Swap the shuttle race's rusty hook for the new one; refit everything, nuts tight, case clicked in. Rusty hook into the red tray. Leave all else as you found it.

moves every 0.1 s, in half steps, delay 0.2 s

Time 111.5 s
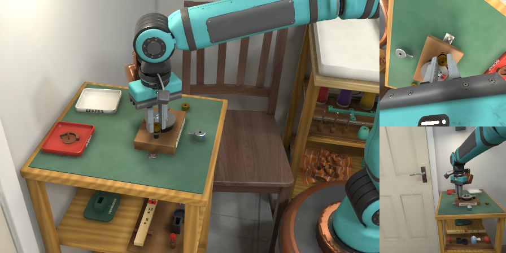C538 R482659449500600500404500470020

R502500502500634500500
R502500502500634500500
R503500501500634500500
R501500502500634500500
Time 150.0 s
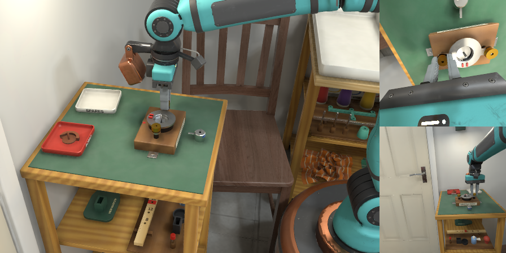C538 R486659474500600500460500408020

R503502498500636500500
R501502499500636500500
R503502499500636500500
R503502499500634500500
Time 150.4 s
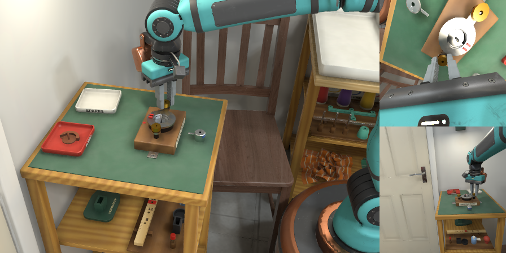C538 R486659474500600500410500457020

R502502498500634500500
R502502498500634500500
R501502498500634500500
R502502499500634500500
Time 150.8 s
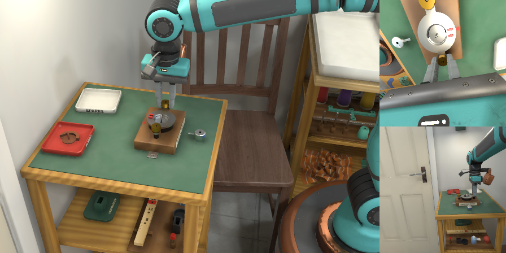C538 R487659474500600500411500545020

R502502499498634501500
R501502498499628502500
R503502499500590500500
R502502499500546500500
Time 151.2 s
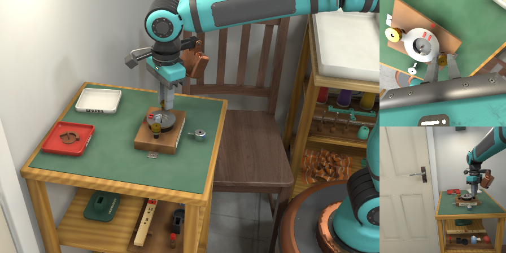C538 R487659474500600500462500592020

hold
hold
hold
R502500498500480500513
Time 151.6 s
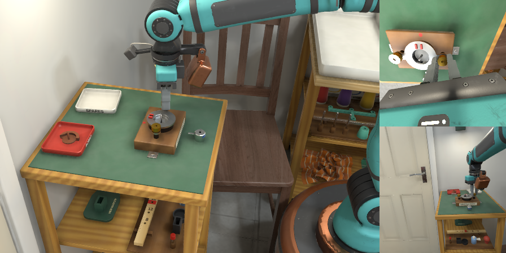C538 R487659474500600500490500600020

R502500498500456500500
R502498500500420500500
R502496500500392500500
R502494501500374500500
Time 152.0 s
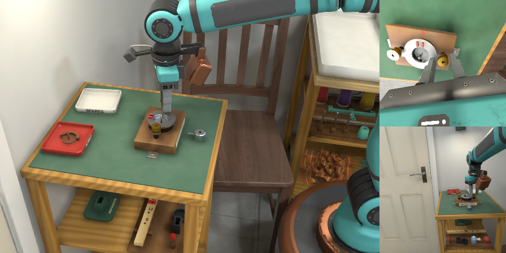C538 R487659473500600500468500595033

R501496498500368500500
R501496498500366500500
R502498499500366500500
R503498501500366500500
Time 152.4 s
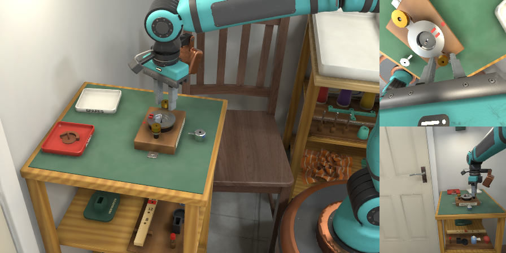C538 R487659473500600500410500545033

R502498501500366500500
R502498500500366500500
R502496500500366500500
R503496499499366502500
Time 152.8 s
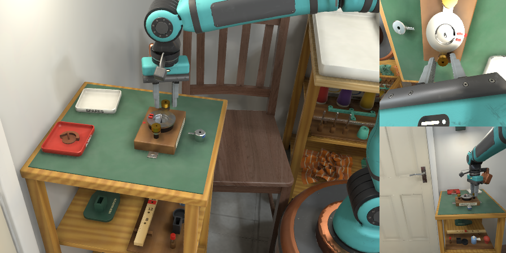C538 R487659474501600500410501456033

R503496499499366502500
R501498499499366501500
R500498500500366500500
R500498500500366500500
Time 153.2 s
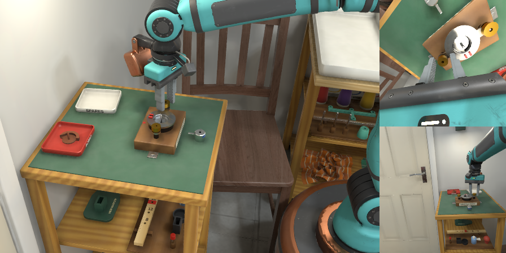C538 R487659473500600500462500408033

R502498500500366500500
R502498500500366500500
R502498500500368500500
R502498501500368500500
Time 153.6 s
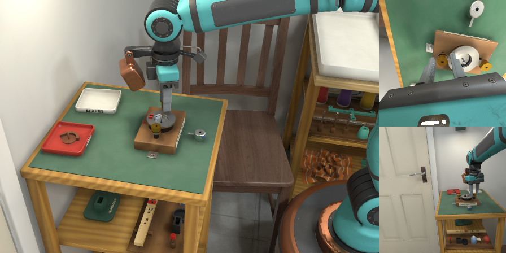C538 R487659473500600500541500409033

R503498500500366500500
R503498500500366500500
R502496499500366500500
R500498500500366500500
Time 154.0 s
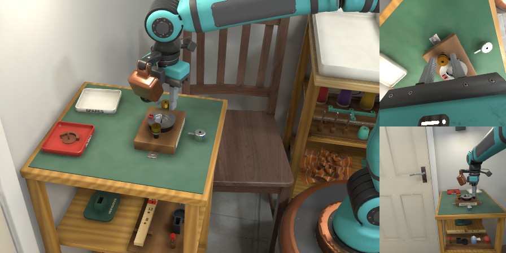C538 R487659473500600500595500468033

R500498500500366500500
R502498500500366498500
R502498501501374498500
R503496499500412500500
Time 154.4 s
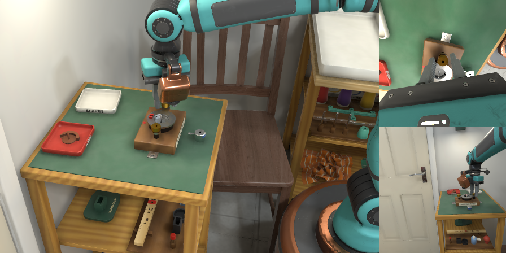C538 R487659474500600500583500556033

R501498498500456500500
hold
hold
hold
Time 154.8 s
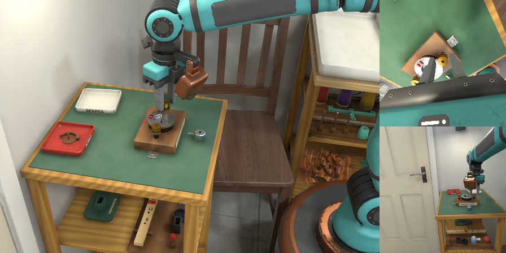C538 R487659473500600500564500577033

R503496500500520500467
R503496500500544500500
R503498500500582500500
R501498501500610500500
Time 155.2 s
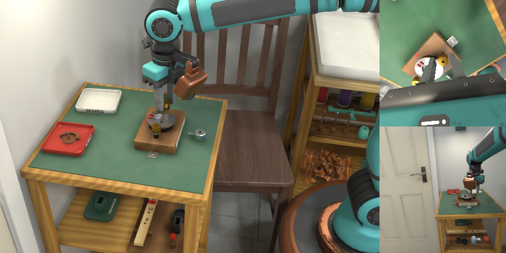C538 R487659474500600500571500570021

R502498501500628500500
R502498501500632500500
R502498501500634500500
R502498500500634502500
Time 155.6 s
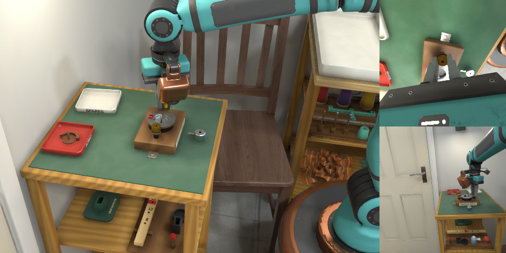C538 R487659474500600500600500507020

R502498500500634502500
R503498501500634500500
R503498501500634500500
R503498500500634500500
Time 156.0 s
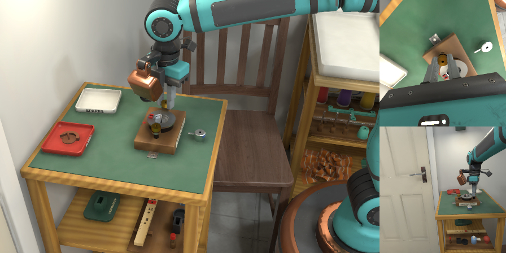C538 R486659474500600500573500432020

R503498500500634500500
R502498501500634500500
R502498500500632500500
R502498500500632500500
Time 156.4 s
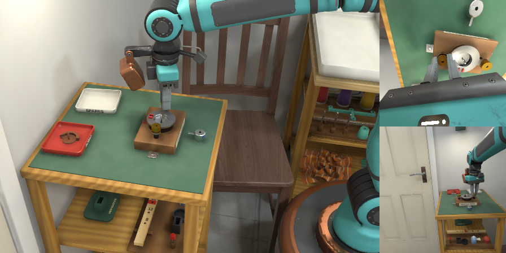C538 R486659474500600500500500400020

R502498500500634500500
R502498499500634500500
R503498500500634500500
R503498500500634500500
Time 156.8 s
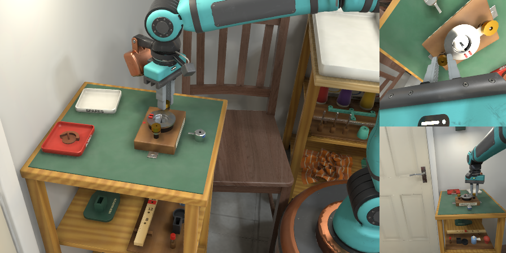C538 R486659474500600500427500431020

R503498499500634500500
R503498499500634500500
R502498500500634500500
R502498500500634500500
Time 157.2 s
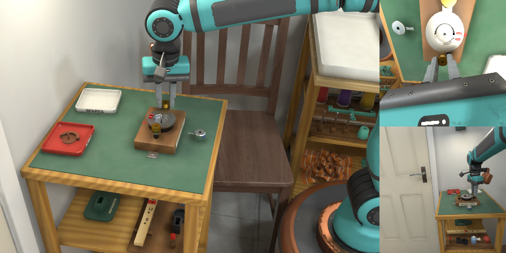C538 R487659474500600500400500506020

R502498499500634500500
R502498499500634500500
R502498499500634500500
R503498500500626500500
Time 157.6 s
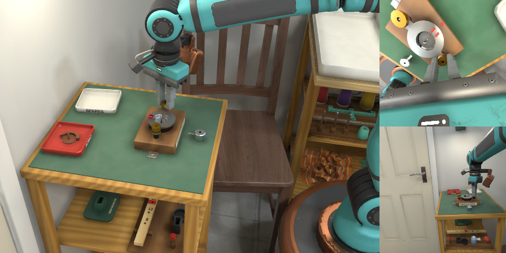C538 R487659474500600500436500577020

R503498499500588500500
R502498501500544500500
hold
hold
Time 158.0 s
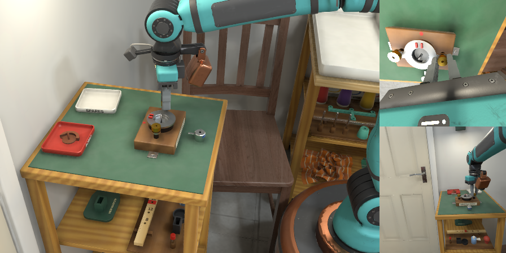C538 R487659474500600500490500600020

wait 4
R502498502
hold
hold
R502498502500480500513
R502498502500456500500
R502498500500420500500
R502498498500392500500
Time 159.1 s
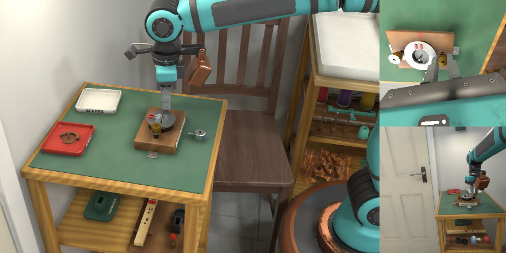C538 R487659474500600500480500598033

R503498499500372500500
R502498501500366500500
R500498500500366500500
R502496499500366500500
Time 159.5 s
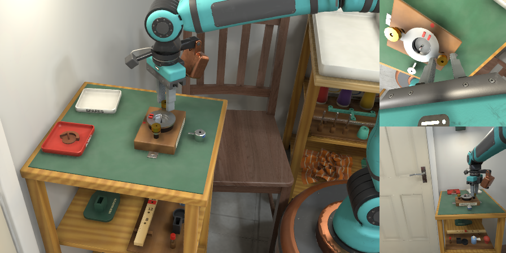C538 R487659474500600500428500569033

R502496499500366500500
R502498499500366500500
R502498500500368502500
R502498500500368502500
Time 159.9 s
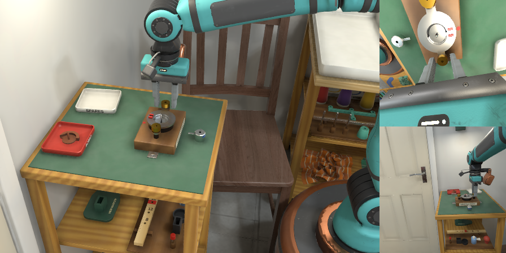C538 R487659474500600500400500494033

R503496499500366500500
R503498499500366500500
R501498499500366500500
R503498501500366500500
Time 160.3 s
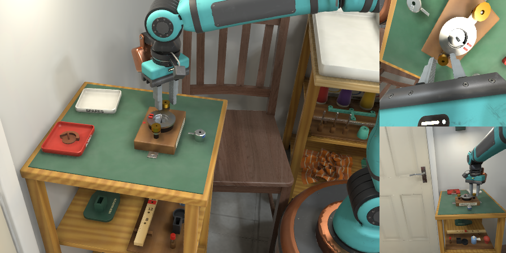C538 R487659474500600500436500424033

R503496501500366500500
R502498500500366500500
R502498500498366500500
R502498500498366500500
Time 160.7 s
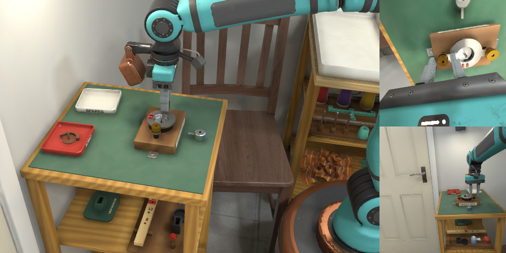C538 R487659474500600501512501401033

R502498501500366500500
R500498500500368500500
R501498499500368500500
R502498499500366500500
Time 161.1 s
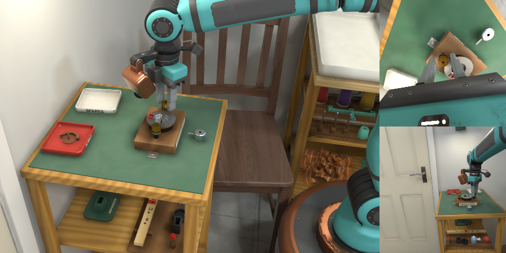C538 R487659474500600500581500441033

R502498499500366500500
R502496500500366500500
R500496500500366500500
R502498501500374500500
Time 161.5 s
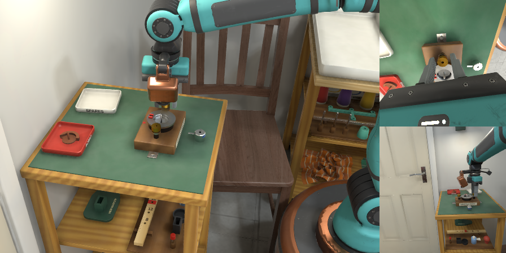C538 R487659474500600500598500518033

R503498499500412500500
R503498500500456500500
hold
hold
